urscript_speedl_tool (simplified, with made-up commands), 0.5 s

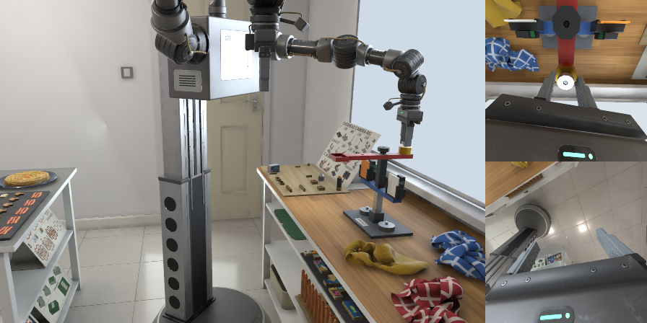R 51 71 973, 0 100 0, -3 0 -100, 110. L 594 311 1442, -1 100 -2, 4 2 100, 38. Base. Camera 629, 0 26 97, 100 0 0

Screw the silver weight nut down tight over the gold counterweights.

right: speedl(in_tool([0.000, 0.000, 0.000, 0.00, 0.00, 0.00]), a=5)
right: rq_move(0)
left: speedl(in_tool([-0.001, 0.000, 0.000, 0.00, 0.00, 0.11]), a=5)
left: rq_move(204)
set_base([0.000, 0.000, 0.000])
